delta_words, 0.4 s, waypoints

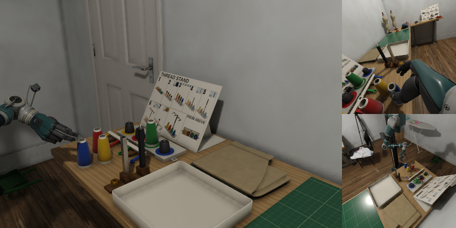R -385 456 1026, 69 60 40, 51 0 -86, 55, tips 15 12 124, 24 82 125, 6 82 125, -10 40 66, -21 39 60. Base. Camera 1384, -1 35 94, 100 2 0

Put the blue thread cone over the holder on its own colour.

R left 4 down 3 near 1 tipaway 0 close 1t500500500i500499500m500500500r500500500l500500500 B500500500
